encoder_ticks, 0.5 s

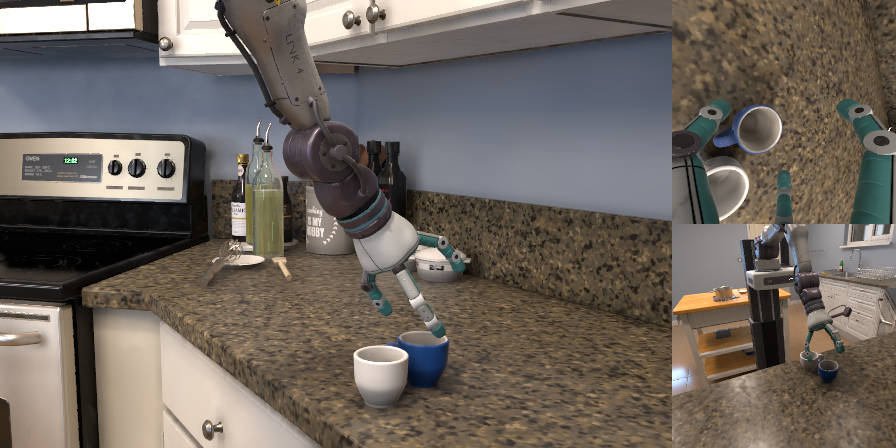R joints 1 68 88 -15 60, 610 -11 105, 62 -1 -78, 37 -87 32, 105, tips 0 -59 123, 51 30 123, -51 29 123. Torso joints 860. Camera 108 -636 306, 51 85 -14, 86 -52 0
2062,2825,3049,1877,2728,105,0,-59,123,51,30,123,-51,29,123,860

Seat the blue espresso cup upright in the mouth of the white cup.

2063,2811,3105,1839,2727,105,0,-59,123,52,30,123,-52,30,123,860
